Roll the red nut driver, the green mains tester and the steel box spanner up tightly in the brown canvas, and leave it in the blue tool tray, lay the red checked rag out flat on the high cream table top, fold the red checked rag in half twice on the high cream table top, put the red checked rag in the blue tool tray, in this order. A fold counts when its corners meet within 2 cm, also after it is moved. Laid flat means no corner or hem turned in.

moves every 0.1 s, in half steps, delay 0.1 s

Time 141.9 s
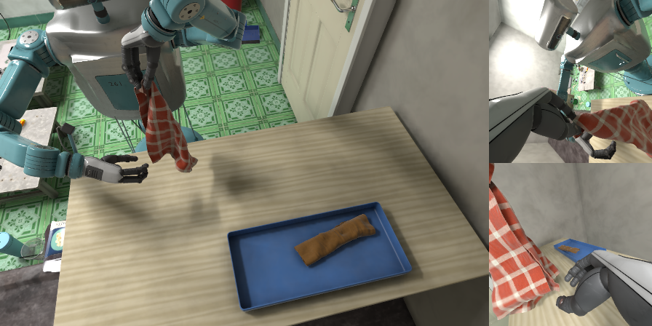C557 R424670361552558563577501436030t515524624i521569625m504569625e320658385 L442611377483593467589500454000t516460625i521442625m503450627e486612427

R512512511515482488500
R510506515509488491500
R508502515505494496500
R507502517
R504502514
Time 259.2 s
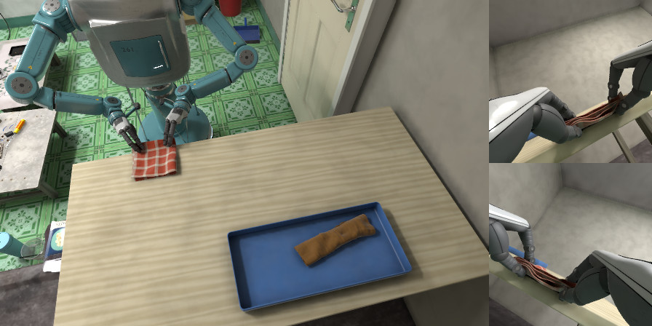C557 R401715409557558441514423437002t515535626i521551626m504553627e308671440 L425715414474558423486577563001t515464625i521448626m504447626e499687494

hold
hold
hold
R502486496502500501500e501484494 L500486496503500499500
R502470492504500502500e497474492 L500470491504500500500
R504462488504500502500e495470493 L502462488504500502500
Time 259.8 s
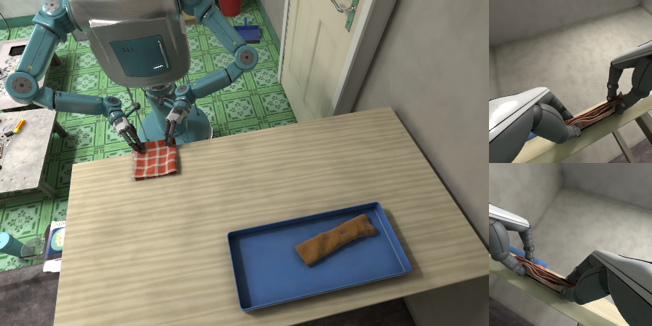C557 R401714409556559442514424437001t515537626i521552626m504554627e308671439 L425715414474559423486576563001t514463625i517448625m504448626e499687494

R505462487504500500500e494472495 L503462486504500502500
R507456479e494468495 L504458480504500500500e507468483
R506450471503500499500e494462495 L506452471e508464481
R507444465502500501500 L507444465502500501500e506462480
R509442462502500501500 L509442462502500501500
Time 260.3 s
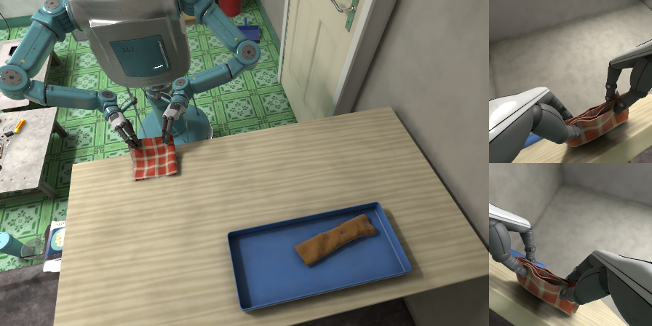C557 R402704404556561444515426434001t515537626i521552626m504554627e307662438 L426704409474561425486574566001t514463625i517448625m504448626e501680490

R510440460502500501500 L510440460504500502500
R508442459 L510440460
R508440459502500501500e500454496 L510440460503500499500
R510440460504500500500e505452496 L510442460503500499500e500456479
R510440460e504454497 L510442460502500501500e500454479
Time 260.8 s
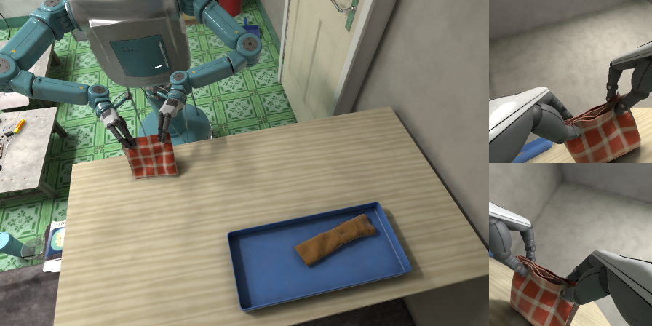C557 R405689394556562445515427433001t515537626i521552626m504554627e306651437 L428688399473563427485572567001t514463625i517448625m504448626e501670486

R510440460e507460499 L507440461502500501500
R509444462502500501500 L507444461
R509448466 L507448465502500501500
R504468480 L506470480
L502488492
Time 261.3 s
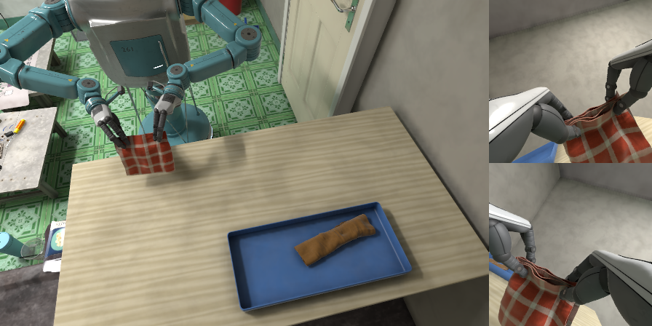C557 R407674384555564447516429431001t515537626i521552626m504554627e307641436 L430674389473564428485571569001t514463625i517448625m504448626e500660481

L501498498
hold
hold
hold
hold
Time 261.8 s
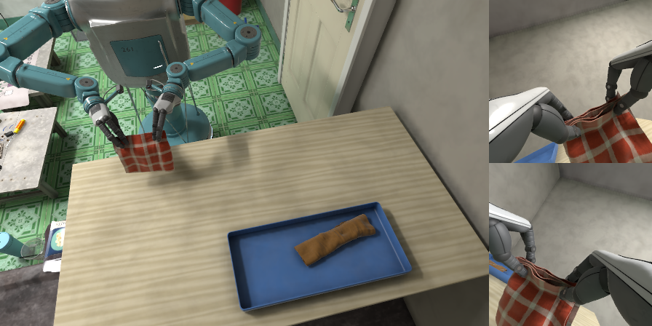C557 R407672383555564447516429431001t515537626i521552626m504554627e307640436 L431672388473564428485571569001t514463625i517448625m504448626e500659481

hold
hold
hold
hold
hold
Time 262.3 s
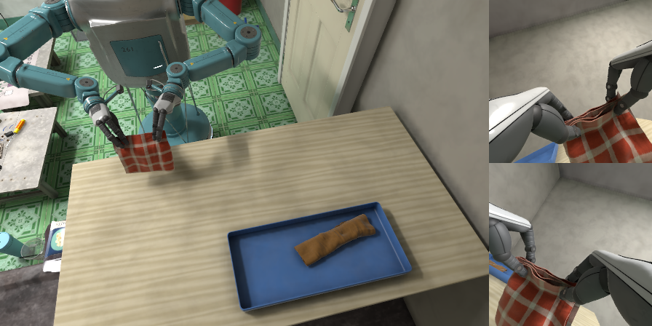C557 R407672383555564447516429431001t515537626i521552626m504554627e307640436 L431672388473564428485571569001t514463625i517448625m504448626e500659481

hold
hold
hold
hold
hold
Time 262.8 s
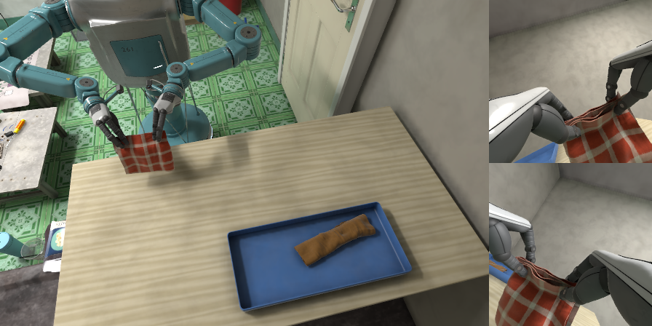C557 R407672383555564447516429431001t515537626i521552626m504554627e307640436 L431672388473564428485571569001t514463625i517448625m504448626e500659481

hold
hold
hold
hold
hold
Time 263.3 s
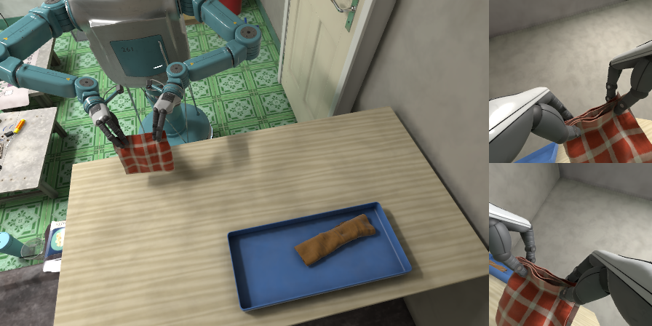C557 R407672383555564447516429431001t515537626i521552626m504554627e307640436 L431672388473564428485571569001t514463625i517448625m504448626e500659481

hold
hold
hold
hold
R504486484510500503500 L504486484511500501500
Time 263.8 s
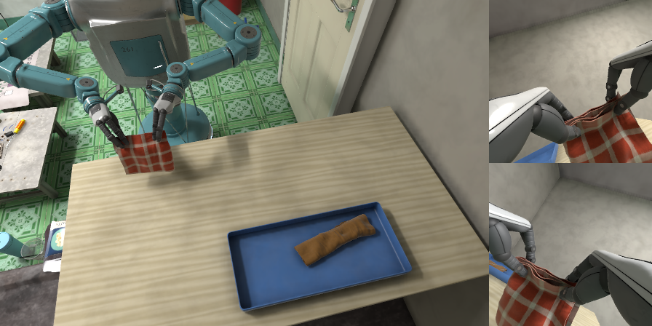C557 R407672383555564447516429431001t515537626i521552626m504554627e307640436 L431672388473564428485571569001t514463625i517448625m504448626e500659481

R508470468520500506500 L507470470520500504500
R509458462524500506500 L508460463524500506500
R507464465522502505500e521440507 L506464467522500505500
R504476480514500503500 L505476478514500503500
R502490492
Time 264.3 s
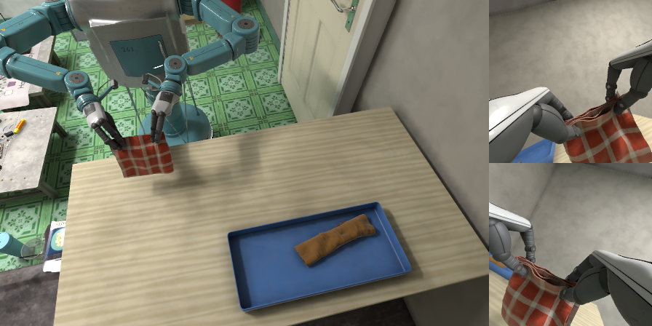C557 R409666376553573457518441421001t515537626i521552626m504553627e311630437 L432666381470573438483559579001t514463625i517448625m504448626e498649477

hold
hold
hold
hold
hold
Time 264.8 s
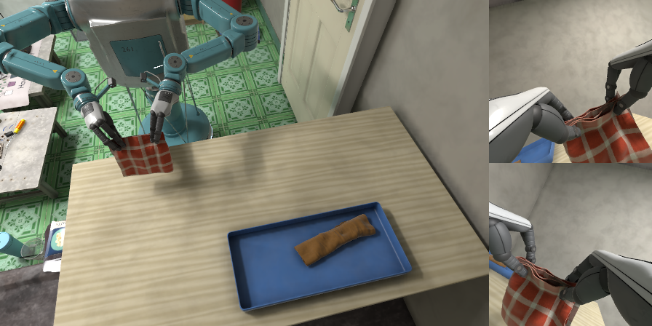C557 R409665375553574459518443420001t515537626i521552626m504553627e311628437 L432665380470574440482557580001t514463625i517448625m504448626e497647477

hold
B502502500
B507507500
R501500498 B514514500
B520521500
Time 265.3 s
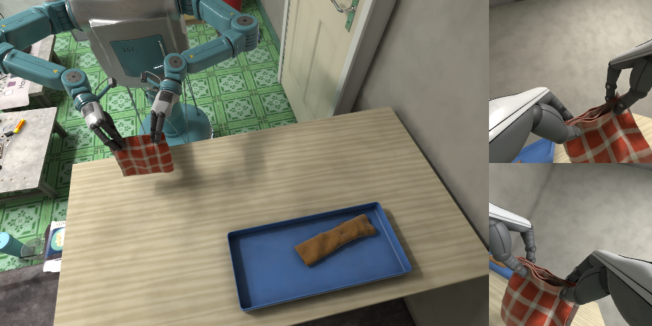C557 R410665375553574459518443420001t515537626i521552626m504553627e313628436 L433665380470574440482557580001t514463625i517448625m504448626e499647476

B526527501
B531532501
B536537501
B541542500
B544545500
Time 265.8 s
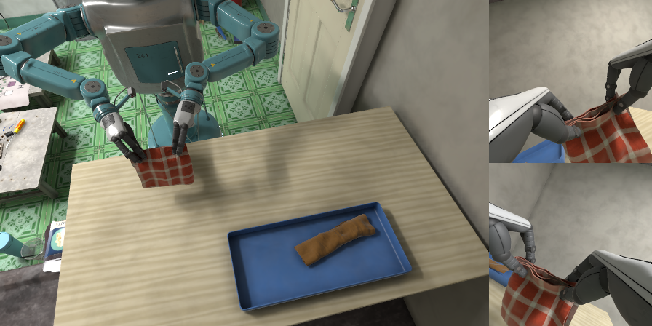C557 R429665363553574459518443420001t515537626i521552626m504553627e331628425 L452665368470574440482557580001t514463625i517448625m504448626e517647465

B546547501
B547548501
B547549501
B546549501
B545547501
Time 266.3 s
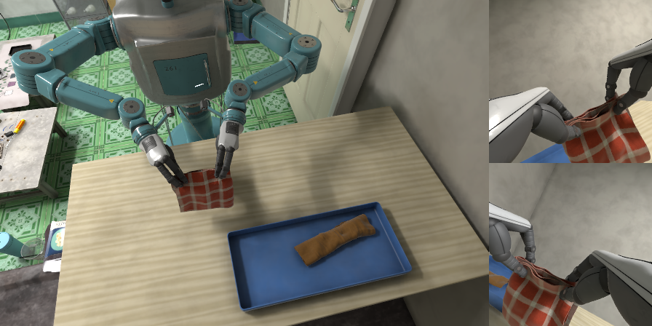C557 R460665344553574459519443420001t515537626i521552626m504553627e362628405 L483665349470574440482557580001t514463625i517448625m504448626e548647446

B543544501
B540541501
B536537500
B531532500
B525526501
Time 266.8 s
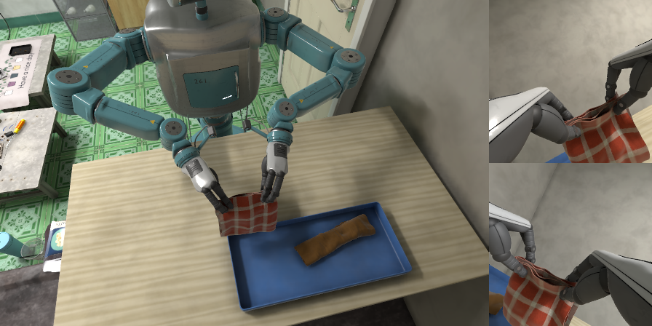C557 R489665326553574459519443420001t515537626i521552626m504553627e390628388 L512665332470574440482557580001t514463625i517448625m504448626e576647429

B519520501
B513513500
B507507500
hold
hold
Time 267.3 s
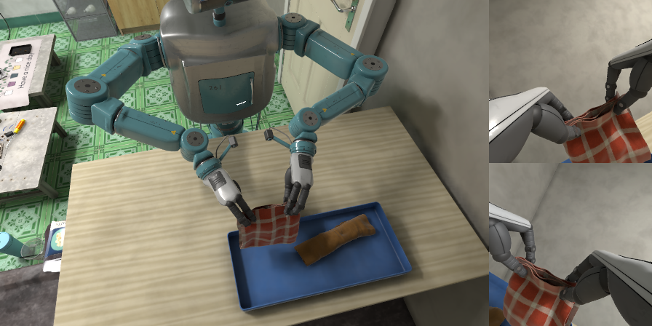C557 R500665319553574459519443420001t515537626i521552626m504553627e402628381 L524665325471574440482557580001t514463625i517448625m504448626e588647422

hold
hold
hold
hold
hold
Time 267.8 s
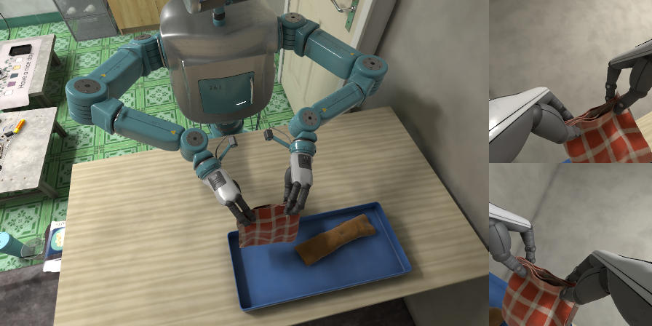C557 R500665319553574459519443420001t515537626i521552626m504553627e402628381 L524665325471574440482557580001t514463625i517448625m504448626e588647422

R500500496 L502500496
R506504476 L506504476502500501500
R511508454502502501500 L512506452
R515510433504502500500 L516510431504502500500
R518512423506502501500e555504490 L519512422504502500500e460490468
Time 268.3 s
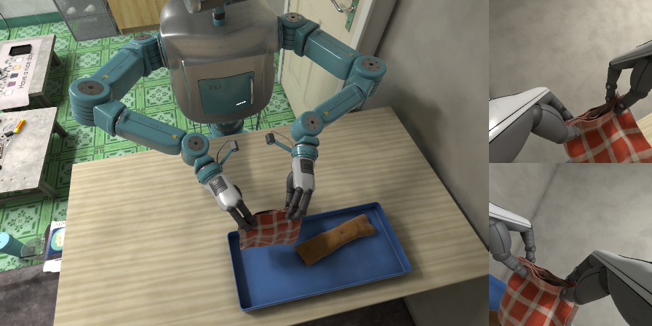C557 R501666315553575459519443420001t515537626i521552626m504553627e405629380 L525666320470575441481557580001t514463625i517448625m504448626e586647420

R517512421504502500500e563504492 L518512419504502502500e454486467
R518514423504502502500 L518514423504502502500
R513518437502502501500 L515518438
R511522454 L512522452
R506528467500502500500 L509528466
